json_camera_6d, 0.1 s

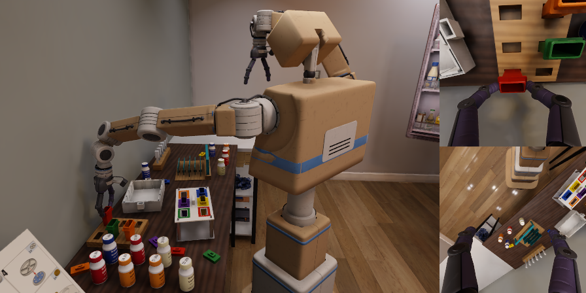R 172 -305 1306, -1 93 36, -78 22 -59, 126, tips 0 -74 146, 0 74 147. L -431 237 1088, -9 93 36, -9 35 -93, 44, tips 0 30 146, 0 -31 147. Base. Camera 683, -1 -94 -35
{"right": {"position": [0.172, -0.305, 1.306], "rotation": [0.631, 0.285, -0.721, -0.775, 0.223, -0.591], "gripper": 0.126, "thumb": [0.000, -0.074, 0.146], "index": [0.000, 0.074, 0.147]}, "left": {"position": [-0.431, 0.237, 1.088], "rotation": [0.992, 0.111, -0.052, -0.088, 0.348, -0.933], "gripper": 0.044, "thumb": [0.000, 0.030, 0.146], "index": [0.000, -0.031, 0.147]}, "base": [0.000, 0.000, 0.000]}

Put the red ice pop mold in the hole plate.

{"right": {"position": [0.172, -0.305, 1.307], "rotation": [0.631, 0.285, -0.721, -0.775, 0.222, -0.591], "gripper": 0.126, "thumb": [0.000, -0.074, 0.146], "index": [0.000, 0.074, 0.147]}, "left": {"position": [-0.431, 0.208, 1.078], "rotation": [0.992, 0.112, -0.052, -0.088, 0.348, -0.933], "gripper": 0.028, "thumb": [0.000, 0.023, 0.144], "index": [0.000, -0.020, 0.144]}, "base": [0.000, 0.000, 0.000]}
